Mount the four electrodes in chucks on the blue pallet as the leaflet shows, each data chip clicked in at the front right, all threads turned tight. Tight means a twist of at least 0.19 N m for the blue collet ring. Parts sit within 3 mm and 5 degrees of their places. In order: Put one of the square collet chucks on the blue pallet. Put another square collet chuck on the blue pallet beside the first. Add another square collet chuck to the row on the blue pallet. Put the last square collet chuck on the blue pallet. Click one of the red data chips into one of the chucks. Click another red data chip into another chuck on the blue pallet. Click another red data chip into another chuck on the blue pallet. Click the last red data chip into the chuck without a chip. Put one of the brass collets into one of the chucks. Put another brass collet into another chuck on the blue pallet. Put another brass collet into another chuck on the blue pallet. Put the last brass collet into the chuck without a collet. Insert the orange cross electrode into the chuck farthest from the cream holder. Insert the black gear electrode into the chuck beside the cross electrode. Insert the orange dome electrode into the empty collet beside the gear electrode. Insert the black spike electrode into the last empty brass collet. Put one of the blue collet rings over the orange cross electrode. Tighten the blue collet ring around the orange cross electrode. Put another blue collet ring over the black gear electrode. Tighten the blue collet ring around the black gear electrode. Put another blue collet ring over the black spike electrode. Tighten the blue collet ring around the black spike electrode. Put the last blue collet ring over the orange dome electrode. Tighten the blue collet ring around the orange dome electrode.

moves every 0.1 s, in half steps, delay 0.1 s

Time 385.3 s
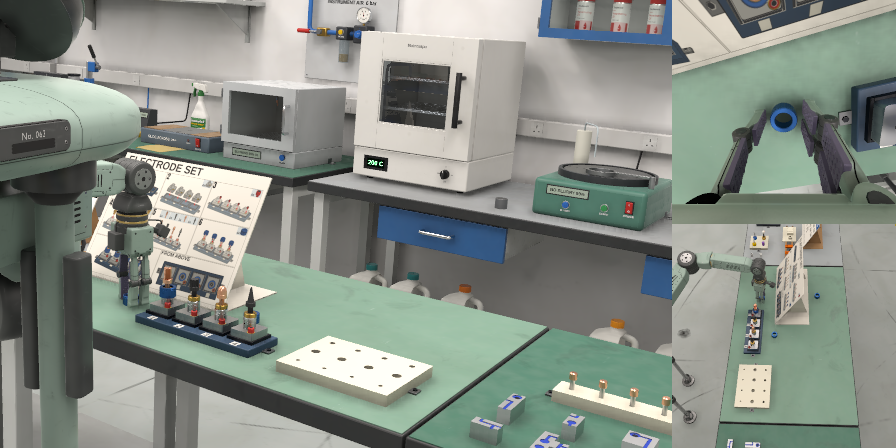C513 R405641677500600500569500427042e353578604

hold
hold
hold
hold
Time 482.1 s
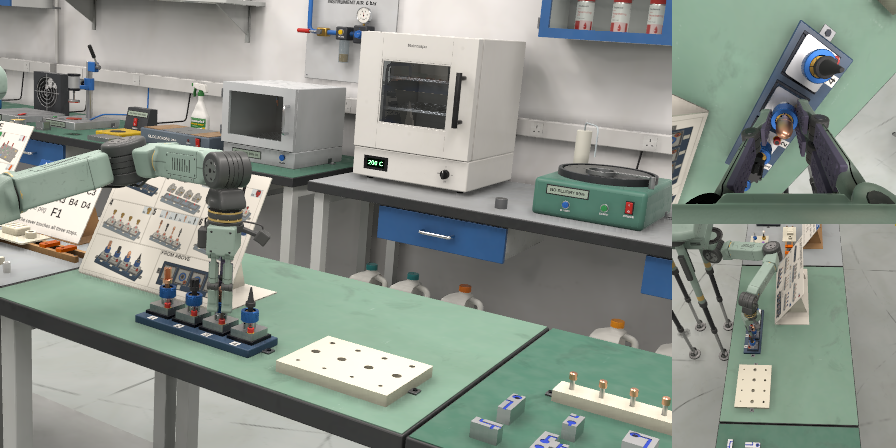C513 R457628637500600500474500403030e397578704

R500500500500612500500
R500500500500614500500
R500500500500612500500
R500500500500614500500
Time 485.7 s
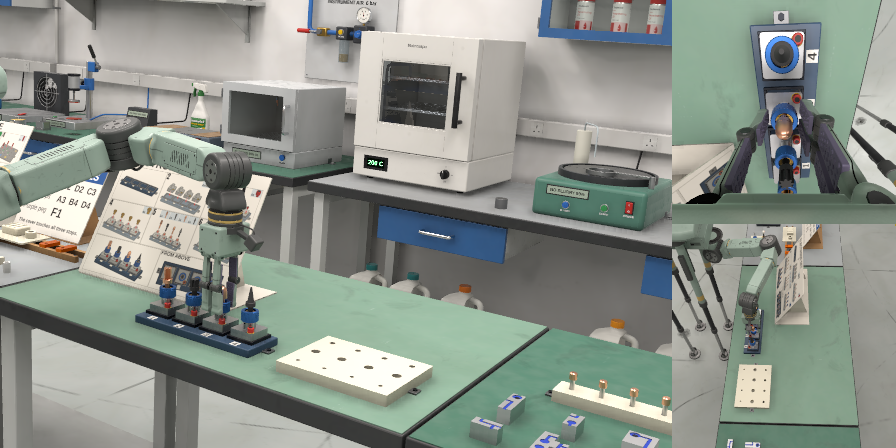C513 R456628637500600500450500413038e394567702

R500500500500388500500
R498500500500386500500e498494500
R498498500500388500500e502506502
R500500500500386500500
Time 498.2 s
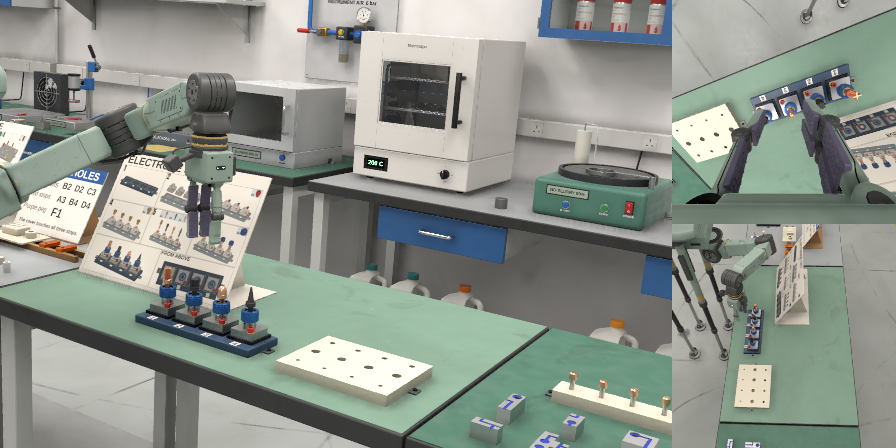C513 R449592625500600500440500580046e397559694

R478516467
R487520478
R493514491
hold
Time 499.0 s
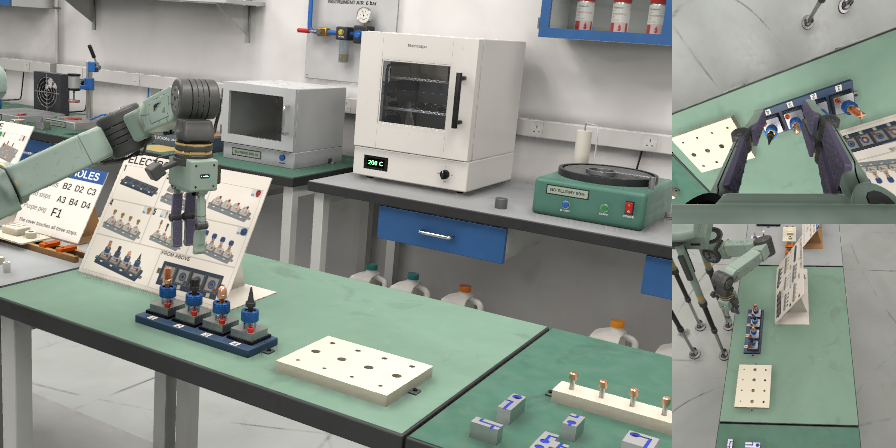C513 R444595618500600500440500580046e398559692

hold
hold
hold
hold
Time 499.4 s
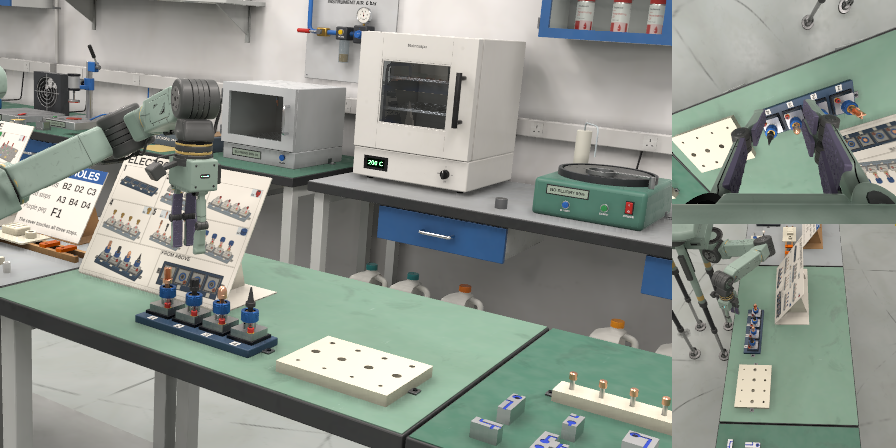C513 R444595618500600500440500580046e398559692

done
